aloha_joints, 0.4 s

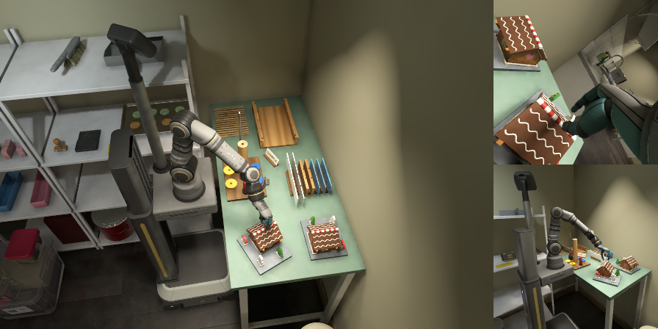R joints 16 2 -15 129 -67 33 90, 354 -275 1001, -6 -16 -98, 36 -93 13, 13, tips 12 21 104, 13 56 105, 6 37 57. Torso joints 571. Base. Camera 176 -985 2243, 10 64 -77, 99 -17 -1
[0.276, 0.032, -0.258, 2.258, -1.165, 0.578, 1.569, 0.16, 0.012, 0.021, 0.104, 0.013, 0.056, 0.105, 0.006, 0.037, 0.057, 0.571, 0.000, 0.000, 0.000]

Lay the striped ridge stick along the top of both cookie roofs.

[0.248, -0.237, -0.234, 2.253, -0.947, 0.783, 1.265, 0.36, 0.012, 0.011, 0.104, 0.013, 0.067, 0.105, 0.006, 0.037, 0.062, 0.571, 0.000, 0.000, 0.000]
